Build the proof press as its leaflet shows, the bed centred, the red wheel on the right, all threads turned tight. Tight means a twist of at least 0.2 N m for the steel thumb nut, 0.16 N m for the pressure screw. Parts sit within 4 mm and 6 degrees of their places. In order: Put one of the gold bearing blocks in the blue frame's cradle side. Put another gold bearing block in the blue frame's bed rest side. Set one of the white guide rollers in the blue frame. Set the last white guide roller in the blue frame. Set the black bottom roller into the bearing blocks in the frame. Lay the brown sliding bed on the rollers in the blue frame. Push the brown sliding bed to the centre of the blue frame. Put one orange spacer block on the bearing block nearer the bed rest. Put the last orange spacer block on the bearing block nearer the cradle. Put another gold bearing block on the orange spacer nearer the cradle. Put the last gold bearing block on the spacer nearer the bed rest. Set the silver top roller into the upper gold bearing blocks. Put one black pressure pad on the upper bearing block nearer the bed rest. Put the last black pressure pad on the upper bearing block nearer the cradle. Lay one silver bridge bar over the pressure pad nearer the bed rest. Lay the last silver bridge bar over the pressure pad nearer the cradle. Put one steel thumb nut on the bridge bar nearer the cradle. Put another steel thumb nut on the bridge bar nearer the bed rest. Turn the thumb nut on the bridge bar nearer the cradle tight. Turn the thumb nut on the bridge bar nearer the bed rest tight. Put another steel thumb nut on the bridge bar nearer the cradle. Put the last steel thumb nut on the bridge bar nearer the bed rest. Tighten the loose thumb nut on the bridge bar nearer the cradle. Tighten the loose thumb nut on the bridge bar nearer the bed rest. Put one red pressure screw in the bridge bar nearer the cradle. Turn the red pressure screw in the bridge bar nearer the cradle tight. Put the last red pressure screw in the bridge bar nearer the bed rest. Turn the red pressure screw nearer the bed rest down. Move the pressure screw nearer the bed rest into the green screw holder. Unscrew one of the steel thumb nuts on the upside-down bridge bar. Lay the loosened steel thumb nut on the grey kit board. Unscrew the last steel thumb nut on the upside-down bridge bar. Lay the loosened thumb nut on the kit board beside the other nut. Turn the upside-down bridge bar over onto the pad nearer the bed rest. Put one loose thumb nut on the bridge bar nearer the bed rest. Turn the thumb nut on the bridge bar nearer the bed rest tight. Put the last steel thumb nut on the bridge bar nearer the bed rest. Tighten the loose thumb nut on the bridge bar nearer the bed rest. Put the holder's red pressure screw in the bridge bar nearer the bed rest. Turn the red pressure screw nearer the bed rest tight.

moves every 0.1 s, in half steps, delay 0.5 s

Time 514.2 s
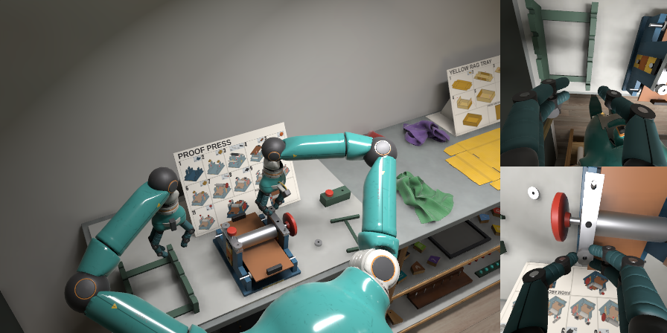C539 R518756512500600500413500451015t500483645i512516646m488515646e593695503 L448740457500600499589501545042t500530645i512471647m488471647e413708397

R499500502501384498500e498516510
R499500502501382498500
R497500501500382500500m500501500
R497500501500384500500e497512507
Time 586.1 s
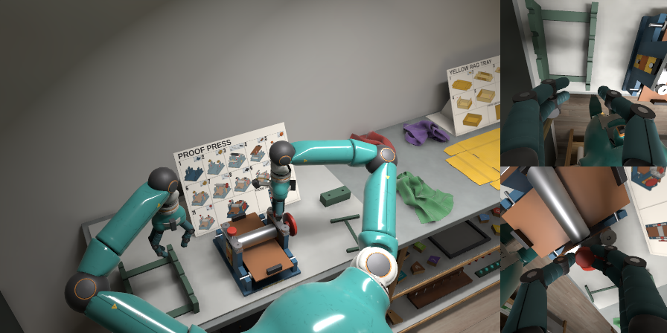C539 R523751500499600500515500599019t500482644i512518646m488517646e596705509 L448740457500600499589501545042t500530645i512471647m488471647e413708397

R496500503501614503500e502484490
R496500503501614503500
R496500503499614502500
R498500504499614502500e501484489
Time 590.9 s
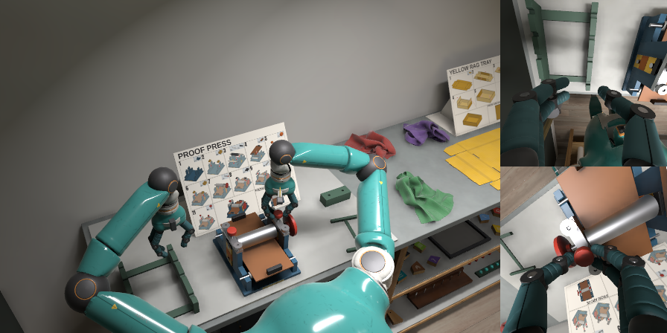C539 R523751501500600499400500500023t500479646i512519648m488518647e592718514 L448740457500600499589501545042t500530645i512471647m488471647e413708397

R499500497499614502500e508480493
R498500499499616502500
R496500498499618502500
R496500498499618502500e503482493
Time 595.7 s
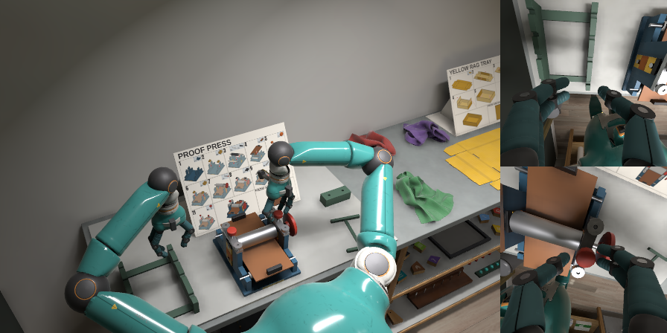C539 R522751501499600500559500581040t500471645i512528647m488528646e595709510 L448740457500600499589501545042t500530645i512471647m488471647e413708397

R502500501501382498500
R501502503499384497500t500504500i500496500m500496500
R501502503499384497500t500512500i500488500m500488500e495516506
R501500503500390500500i500488500
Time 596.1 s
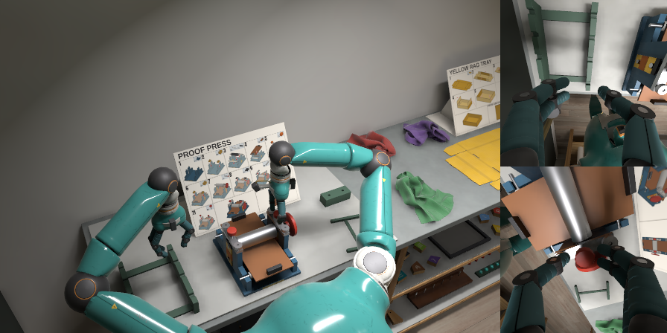C539 R523751500500600500474500597040t500471645i512528647m488528646e594712512 L448740457500600499589501545042t500530645i512471647m488471647e413708397

R499500502500432500500t500503499i500497499m500497499
R500500500500476500500t500511495i500492497m500493497
R500500500t500522490i500485493m500486494
Rt500527487i500480492m500481493
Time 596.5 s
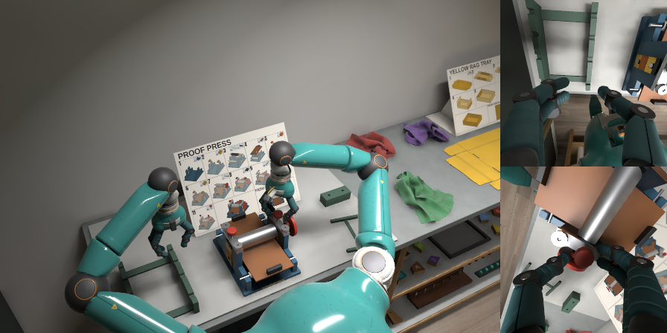C539 R523752501500600499409500541036t500473645i512526647m488526646e593716513 L448740457500600499589501545042t500530645i512471647m488471647e413708397

R500500500500510500500m500482493
R498500499500550500500t500526487i500479492m500480493
R498500499500594500500e505482494
R498500499499614502500
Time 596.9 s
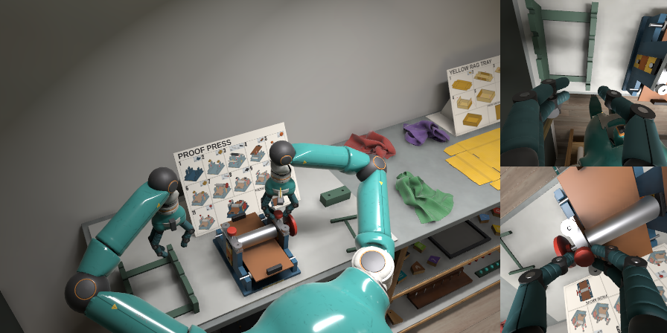C539 R523752501500600499400500500022t500480644i512519646m488518645e592718514 L448740457500600499589501545042t500530645i512471647m488471647e413708397

R496500498499616502500
R496500498500618500500e503480493
R496500498499618502500
R496500498499618502500
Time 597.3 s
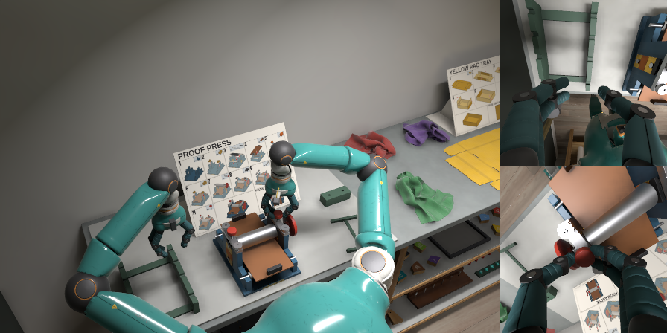C539 R523752501500600499403500526019t500481644i512518645m488517645e593718514 L448740457500600499589501545042t500530645i512471647m488471647e413708397

R496500500499618502500e501484494
R496500500499618502500
R496500500499618502500
R495500502499616502500e502482492
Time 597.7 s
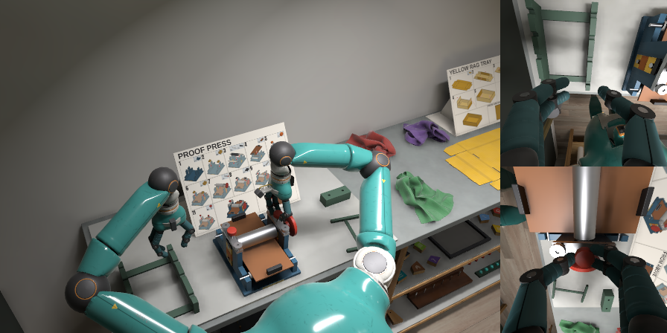C539 R523752501500600500459500591019t500481644i512518646m488517646e594713512 L448740457500600499589501545042t500530645i512471647m488471647e413708397

R495500502499618502500
R495500502501618503500
R496500503499618502500e500482491
R496498503499618502500
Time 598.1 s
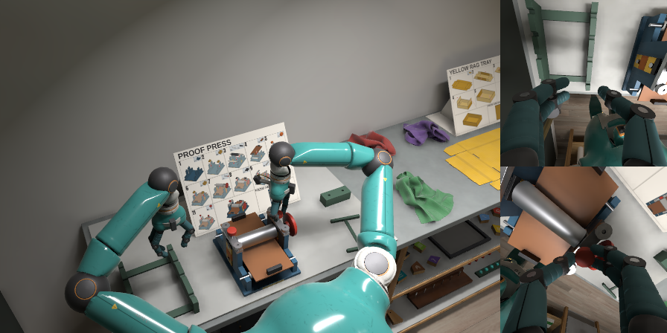C539 R523752500500600500546500589019t500481644i512518646m488517646e595710511 L448740457500600499589501545042t500530645i512471647m488471647e413708397

R496498503501618503500t500525488i500480492m500481492
R496500503501618503500
R498500504499618502500e502482490
R498498504499618502500
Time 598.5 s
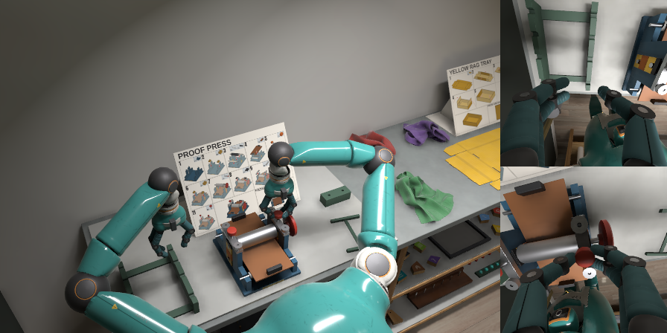C539 R522752501500600501598500520019t500482644i512518646m488518646e595707510 L448740457500600499589501545042t500530645i512471647m488471647e413708397

R499498502502618501500
R499498502502618501500
R499498502501616503500e505482489
R500498500501618503500
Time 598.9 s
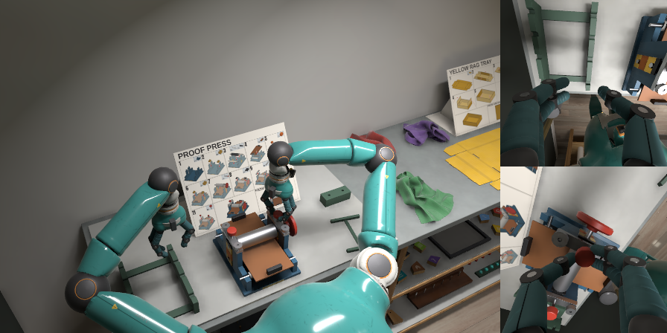C539 R522752501501600500577499436019t500482644i512518646m488518646e596704508 L448740457500600499589501545042t500530645i512471647m488471647e413708397

R500498500502618501500t500519492i500485494m500486494
R500498500502618501500t500507498i500495499m500495499
R501498498502610501500t500499500i500501500m500501500e503482488
R500500500500568500500t500498499i500502500m500502500
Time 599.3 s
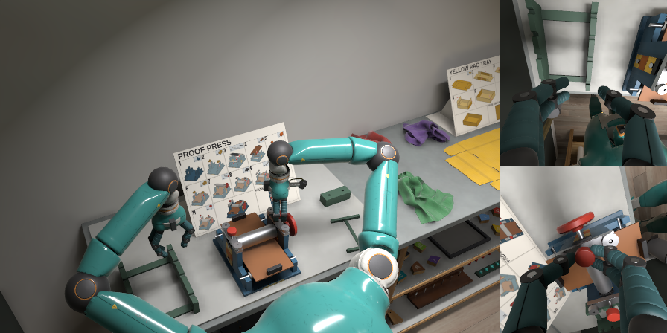C539 R523752501501600499498499400019t500482644i512518646m488518646e596701506 L448740457500600499589501545042t500530645i512471647m488471647e413708397

R498500499500516500500t500498499i500503500m500503500
R499498502500454500500t500497500i500504500m500504500
R499498502500406500500t500493500i500508500m500507500
R499500502500386500500m500507500e497512507
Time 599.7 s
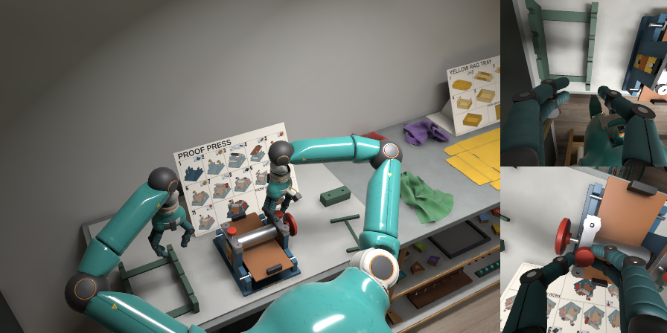C539 R523752501500600500421500438021t500480645i512518646m488518646e597698504 L448740457500600499589501545042t500530645i512471647m488471647e413708397

R497500501501382498500t500495501
R497498501501382498500m500503501
R498500499501382498500
R498500499501382498500e495510506
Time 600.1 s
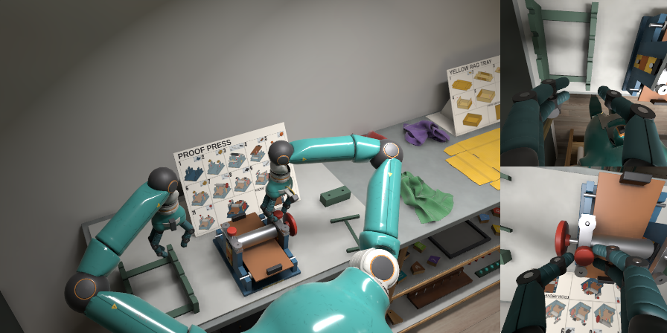C539 R523751501500600500425500434028t500477645i512522646m488522646e597697504 L448740457500600499589501545042t500530645i512471647m488471647e413708397

R498500499501382498500
R498500499500384500500
R499502497499384497500e498514508
R499500497501382498500
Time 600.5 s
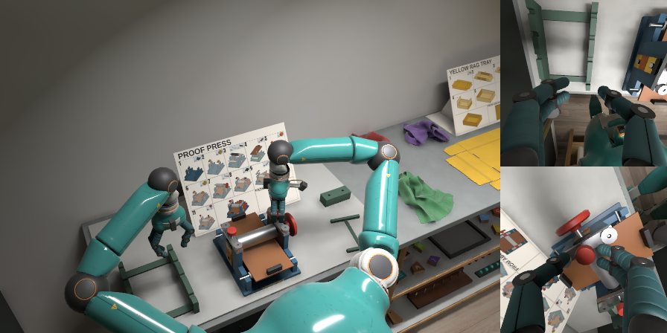C539 R522751502500600500504500400040t500471645i512528646m488528646e597700506 L448740457500600499589501545042t500530645i512471647m488471647e413708397

R499500497501382498500
R501500498501382498500e499512506
R501500498500382500500
R501500498498384499500
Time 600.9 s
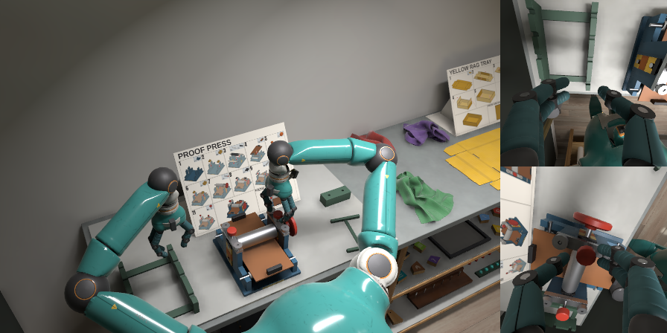C539 R522752501500600500581500441040t500471646i512528646m488528647e596703508 L448740457500600499589501545042t500530645i512471647m488471647e413708397

R503500499499384497500e497512505
R500500500501382498500
R501500498500382500500
R503500499501382498500e499514506
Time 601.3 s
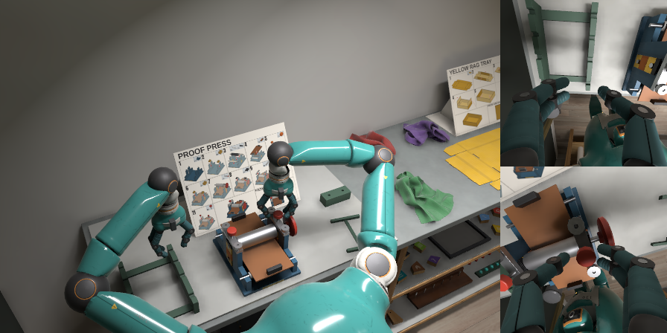C539 R522751501500600501596500526040t500471646i512528646m488528647e595706509 L448740457500600499589501545042t500530645i512471647m488471647e413708397

R504500502501382498500
R502500501501382498500
R502502501500384500500e497516505
R502502501499384497500
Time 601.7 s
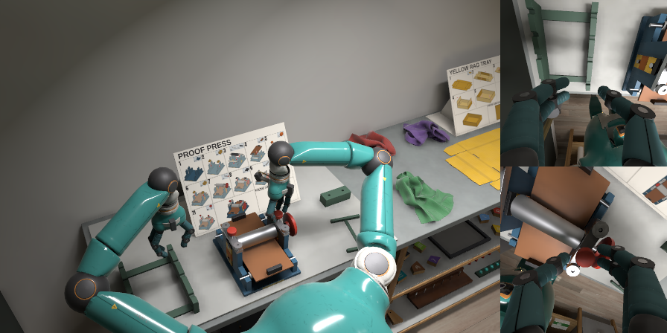C539 R522751500500600500540500592040t500471646i512528646m488528647e594709511 L448740457500600499589501545042t500530645i512471647m488471647e413708397

R502502501501382498500t500504500i500496500m500495500
R501500503500382500500t500512500i500489500m500487500e497516505
R501500503501390498500t500512500i500489500
R499500502501432498500t500504499i500498500m500497499
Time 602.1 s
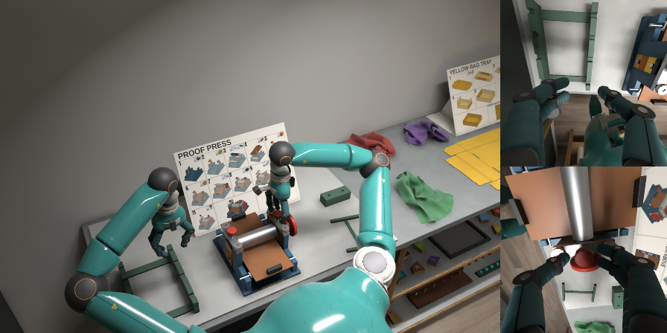C539 R523752500499600500453500588040t500471646i512528646m488528647e594713512 L448740457500600499589501545042t500530645i512471647m488471647e413708397

Rt500512495i500492497m500491496
R500500500500496500500t500519491i500487495m500486494
R500500500t500525488i500482493m500482493
Rt500526487i500481492m500480492
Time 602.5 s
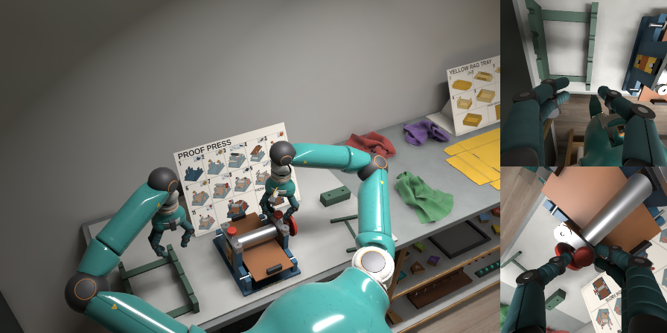C539 R523752501499600499402500520027t500477646i512522646m488521647e593717514 L448740457500600499589501545042t500530645i512471647m488471647e413708397

R498498499500510500500t500524489i500483494m500483493
R498498499500550500500t500519493i500487496m500487496e506488496
R498498499499594502500
R499500497499614502500t500522490i500485494m500485494
